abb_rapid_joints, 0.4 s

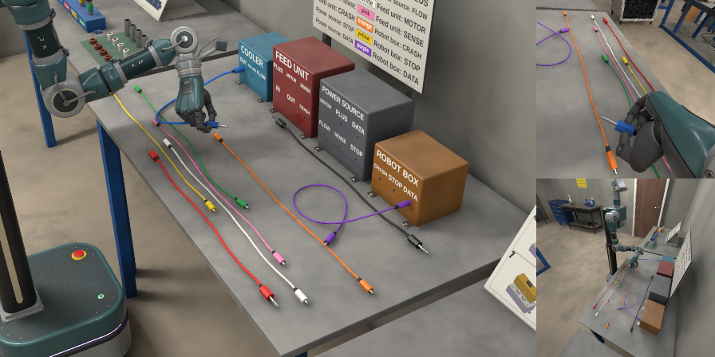R joints 5 0 7 103 -38 -107 124, 426 -329 62, 36 -18 -92, -69 -72 -13, 4, tips 17 34 106, 18 60 108, 7 45 62, -10 42 56, -22 42 51. Torso joints 808. Base. Camera -222 -1772 989, 40 72 -57, 87 -49 0
MoveAbsJ [4.8,0.2,7.1,102.9,-38.1,-107.1,123.9], vmax, fine, tool0;
g_MoveTo 3.9;
Set_thumb [16.9,33.6,105.8];
Set_index [18.2,59.8,108.4];
Set_middle [6.6,45.3,62.4];
Set_ring [-10.4,42.5,56.1];
Set_little [-22.0,41.6,50.7];
Set_torso [808.2];
Set_base [0.0,0.0,0.0];

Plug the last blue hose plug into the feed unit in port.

MoveAbsJ [4.6,1.1,-0.5,105.5,-31.1,-101.8,113.0], vmax, fine, tool0;
g_MoveTo 0.0;
Set_thumb [21.1,55.4,92.1];
Set_index [23.3,36.7,91.7];
Set_middle [6.6,44.5,63.0];
Set_ring [-10.7,42.8,56.1];
Set_little [-21.6,41.6,50.6];
